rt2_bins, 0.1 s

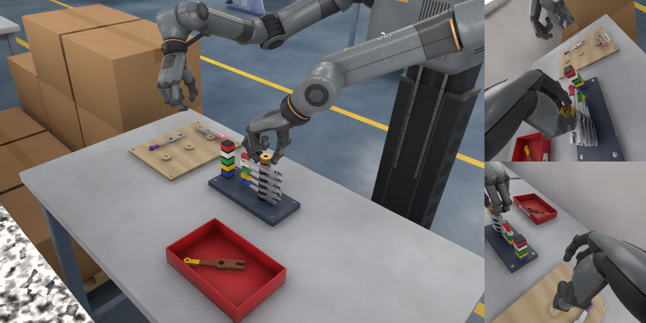R 637 -274 161, -22 24 -94, 86 50 -7, 22, tips 17 20 107, 26 73 109, 6 44 75, -13 40 67. L 604 -4 134, 1 -1 -100, -41 91 -1, 21, tips 18 -28 123, 25 -66 125, 6 -65 125, -13 -42 57. Base. Camera 1130 561 619, -53 -65 -55, -78 62 2

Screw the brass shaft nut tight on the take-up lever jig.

0 128 128 128 128 128 128 197 128 128 128 128 128 128 128 128 128 128 128 128 128 129 128 130 128 113 239 128 128 128 128 128 128 128 128 128 128 128 128 128 128 128
